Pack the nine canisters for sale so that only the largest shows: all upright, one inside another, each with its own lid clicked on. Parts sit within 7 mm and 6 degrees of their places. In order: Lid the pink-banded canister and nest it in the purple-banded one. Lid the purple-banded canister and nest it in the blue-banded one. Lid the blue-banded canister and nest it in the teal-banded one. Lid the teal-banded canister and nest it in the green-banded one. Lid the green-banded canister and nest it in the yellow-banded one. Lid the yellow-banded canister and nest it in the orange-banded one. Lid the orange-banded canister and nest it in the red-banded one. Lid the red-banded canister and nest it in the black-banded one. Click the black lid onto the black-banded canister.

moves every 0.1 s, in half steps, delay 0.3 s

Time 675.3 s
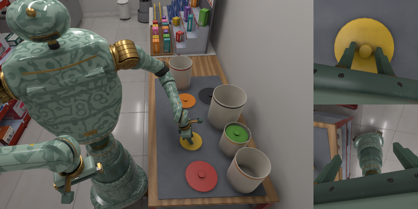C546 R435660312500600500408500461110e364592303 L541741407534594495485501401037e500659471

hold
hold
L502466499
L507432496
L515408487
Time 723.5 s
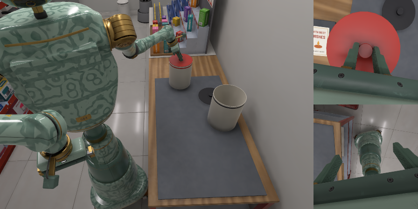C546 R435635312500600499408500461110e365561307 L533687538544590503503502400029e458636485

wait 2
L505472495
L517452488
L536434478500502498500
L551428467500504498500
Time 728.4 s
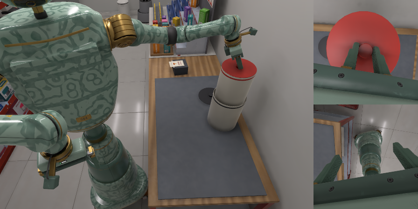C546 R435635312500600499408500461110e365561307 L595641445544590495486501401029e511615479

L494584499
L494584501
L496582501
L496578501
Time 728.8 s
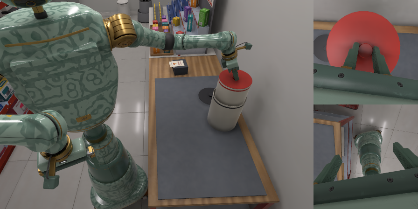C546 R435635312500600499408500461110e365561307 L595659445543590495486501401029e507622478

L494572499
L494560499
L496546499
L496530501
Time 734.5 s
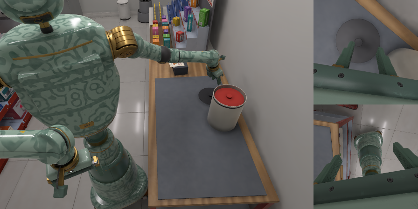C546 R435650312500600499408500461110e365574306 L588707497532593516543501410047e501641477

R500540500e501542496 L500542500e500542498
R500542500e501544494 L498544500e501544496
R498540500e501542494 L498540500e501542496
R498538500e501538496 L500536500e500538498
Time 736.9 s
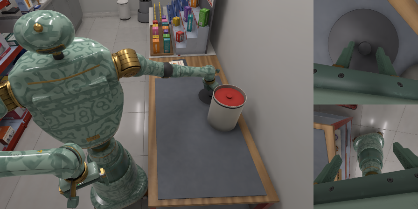C546 R435669312500600499408500461110e365595304 L587734502528594518552501415047e505662473

L500514500
L500506500
L500502500
hold
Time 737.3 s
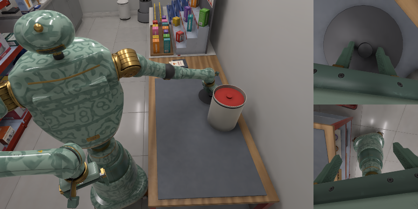C546 R435669312500600499408500461110e365595304 L587740502528594518552501415047e508663470

L500500500500500500460
L500500500500500500460
L500500500500500500460
L498500500500500500490
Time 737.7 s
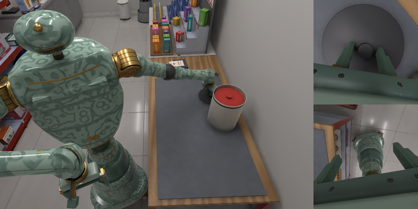C546 R435669312500600499408500461110e365595304 L587741501528594518552501415047e508663469

L498500500500500498490
L500500502500500498490
hold
L500500500500500500500
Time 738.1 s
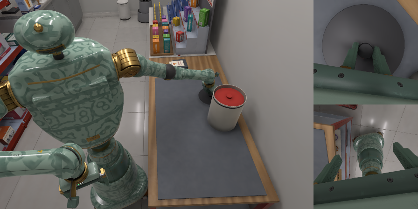C546 R435669312500600499408500461110e365595304 L587741501528594519552501415031e508663469

hold
L500500500
hold
hold
L501468496
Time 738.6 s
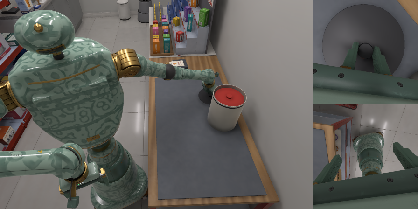C546 R435669312500600499408500461110e365595304 L587741501528594519552501415031e508663469

L501434494
L500406490500502500500
L501390488500504500500
L501386488500504500500
L503388486500504500500
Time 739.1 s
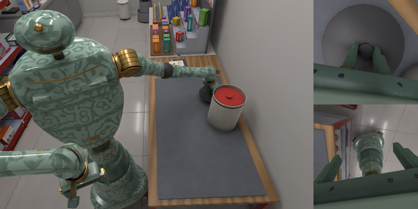C546 R435669312500600499408500461110e365595304 L587732501529594519552501415031e505663472

L503388486500504500500
L503384486500504500500
L501384486
L502388482500504502500
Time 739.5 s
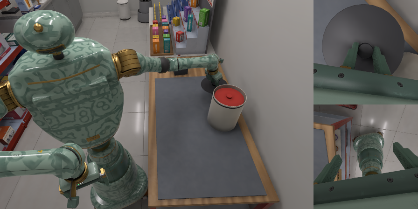C546 R435669312500600499408500461110e365595304 L588709498530594518550501413031e500658480

L504398466500510502500
L507416444500516500500
L511450416500522500500
L513484398500526500500
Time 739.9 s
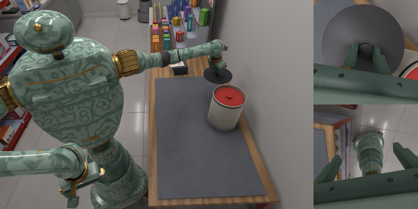C546 R435669312500600499408500461110e365595304 L589686494530594517547501412031e502651484

L514504386498530500500
L512510386498532500500
L512510386498532500500
L511510390498530500500
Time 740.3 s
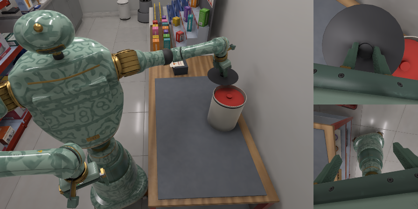C546 R435669312500600499408500461110e365595304 L591678476532594512532501405031e506647483

L511508402498526501500
L508506422500522500500
L504502456500512500500
hold
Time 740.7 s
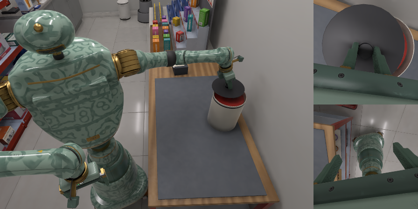C546 R435669312500600499408500461110e365595304 L594681453534594504511501401031e511647479

hold
hold
L500508500
L499516498500500502500
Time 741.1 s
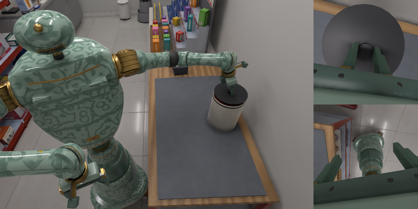C546 R435669312500600499408500461110e365595304 L595681445534594502504501400031e514646476

L498518500
L498514500
L500512500
L500514500
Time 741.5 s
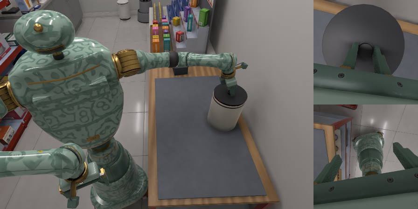C546 R435669312500600499408500461110e365595304 L595684445533594502504500400031e514647476

L500518502
L500524502
L500526502
L500522500
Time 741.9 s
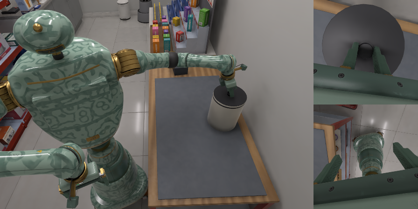C546 R434669312500600499408500461110e365595304 L595685445533594502504500400031e514647476

L500514500
L500502500
L500496500
L500490500
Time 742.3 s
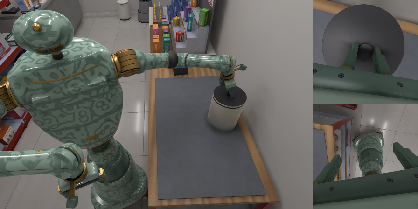C546 R434669312501600499408500461110e365595304 L595686445534594502504500400031e514648476

L500486500
L500484500
hold
hold
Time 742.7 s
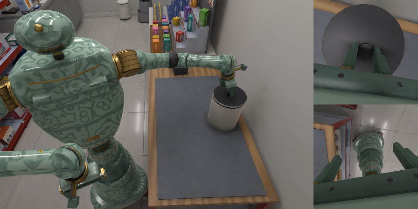C546 R435669312500600499408500461110e365595304 L595686445533594502504500400031e514648476

hold
hold
hold
L496492499
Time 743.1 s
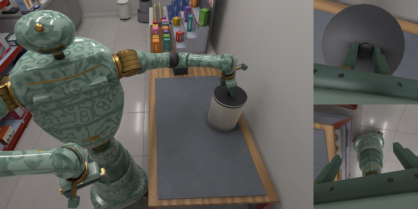C546 R435669312500600499408500461110e365595304 L595685445533595502504500400031e514647476

L498496500
hold
L496494499500500500510
L496494499500500500506
hold
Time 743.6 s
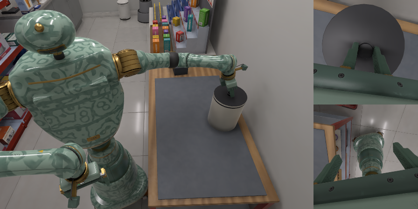C546 R435669312500600499408500461110e365595304 L595686445533594502504500400031e514647476

hold
L500498502
L500474502
L494444501500500500533
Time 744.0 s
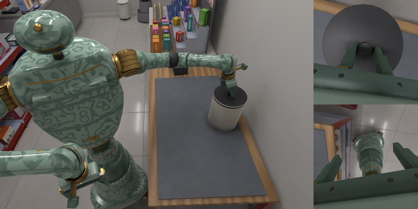C546 R434669312500600499408500461110e365595304 L595685445533594501503500400037e514647476

L474424498
L452422495
L428436491e477502521
L414458490e467508525
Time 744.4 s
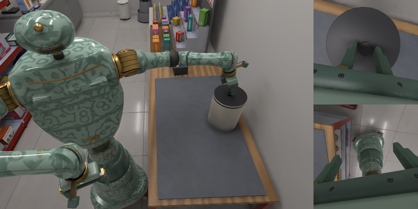C546 R435669312500600499408500461110e365595304 L595679445533594501504500400042e515645476

L418474491e467502527
L434482493
L464492496
L486498499
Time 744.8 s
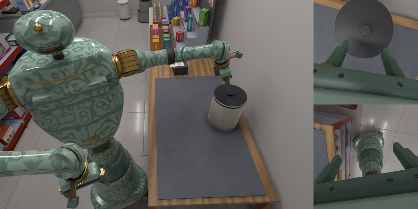C546 R435669312500600500408500461110e365595304 L582666443534594501504500400070e510644481

hold
hold
hold
hold
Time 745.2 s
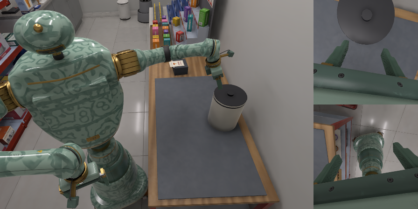C546 R434669312500600499408500461110e365595304 L573663442534594501504500400070e507643484

hold
L500500500
hold
hold
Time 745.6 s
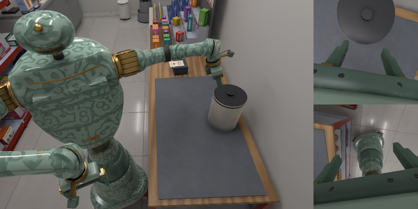C546 R435669312500600499408500461110e365595304 L573663442533594501504500400070e507643484

hold
hold
hold
hold
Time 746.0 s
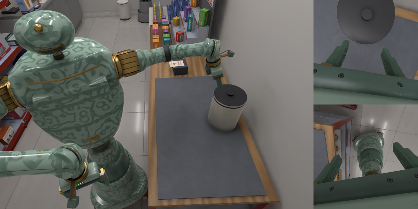C546 R435669312500600499408500461110e365595304 L573663442533594501504500400070e507643484

done
